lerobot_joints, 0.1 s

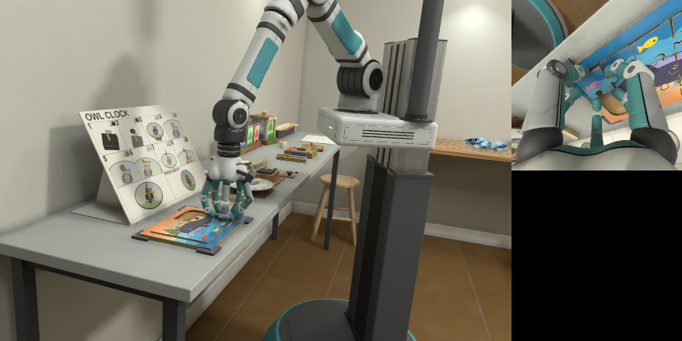R joints -38 44 106 0 30 57, 458 318 30, 0 0 -100, 94 -33 0, 53, tips 0 -34 147, 32 -11 147, 20 29 147, -20 28 147, -32 -10 147. Torso joints 720. Base. Camera 438 1345 388, -5 -97 -23, -100 3 6
{"j1.pos": -38.5, "j2.pos": 43.9, "j3.pos": 106.3, "j4.pos": 0.3, "j5.pos": 29.7, "j6.pos": 57.5, "grip.pos": 34, "thumb_x.pos": 0.0, "thumb_y.pos": -33.7, "thumb_z.pos": 147.2, "index_x.pos": 31.7, "index_y.pos": -10.8, "index_z.pos": 146.9, "middle_x.pos": 20.1, "middle_y.pos": 29.4, "middle_z.pos": 147.5, "ring_x.pos": -20.1, "ring_y.pos": 28.1, "ring_z.pos": 146.8, "little_x.pos": -32.1, "little_y.pos": -10.1, "little_z.pos": 146.7, "t1.pos": 719.6, "forward.pos": 0.0, "left.pos": 0.0, "turn_left.pos": 0.0}

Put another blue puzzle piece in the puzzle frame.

{"j1.pos": -38.5, "j2.pos": 43.9, "j3.pos": 106.3, "j4.pos": 0.3, "j5.pos": 29.7, "j6.pos": 57.5, "grip.pos": 37, "thumb_x.pos": 0.0, "thumb_y.pos": -37.7, "thumb_z.pos": 147.2, "index_x.pos": 35.7, "index_y.pos": -11.9, "index_z.pos": 146.9, "middle_x.pos": 23.1, "middle_y.pos": 32.4, "middle_z.pos": 147.5, "ring_x.pos": -22.1, "ring_y.pos": 31.1, "ring_z.pos": 146.8, "little_x.pos": -36.1, "little_y.pos": -11.1, "little_z.pos": 146.7, "t1.pos": 719.6, "forward.pos": 0.0, "left.pos": 0.0, "turn_left.pos": 0.0}
